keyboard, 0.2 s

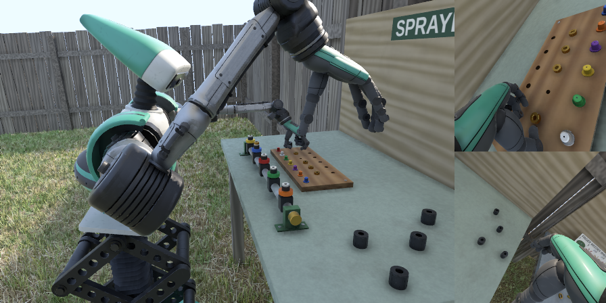R 180 129 516, 1 100 0, 99 -1 11, 96, tips 15 -12 123, 21 106 124, 4 106 125, -13 107 122, -28 104 102. L 294 447 1355, -1 100 -1, -86 0 50, 23, tips 17 -20 106, 16 -74 107, 6 -43 74, -10 -40 66, -21 -39 59. Base. Camera 485, -1 31 95, 100 5 0

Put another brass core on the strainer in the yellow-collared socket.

L> f1
